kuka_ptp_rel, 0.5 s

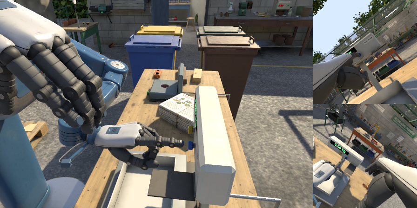R joints 1 115 18 112 103 -65 31, 621 -485 552, 0 0 -100, 100 0 0, 136, tips 21 -15 175, 30 148 177, 6 149 178, -18 150 173, -40 147 146. L joints 68 -7 -91 88 -9 -95 90, 755 -292 230, 64 0 -76, -76 0 -64, 17, tips 35 -90 156, 38 -204 137, 7 -54 149, -14 -51 144, -39 -106 155. Torso joints 481. Camera 840 -755 731, -13 85 -51, 99 14 -2

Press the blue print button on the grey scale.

R: PTP_REL {A1 -0.05, A2 0.04, A3 0.03, A4 -0.01, A5 0.02, A6 0.03, A7 0.00}
L: PTP_REL {A1 0.08, A2 -0.07, A3 0.39, A4 -1.34, A5 0.05, A6 1.30, A7 -0.17}
L: GRIP(17.3)
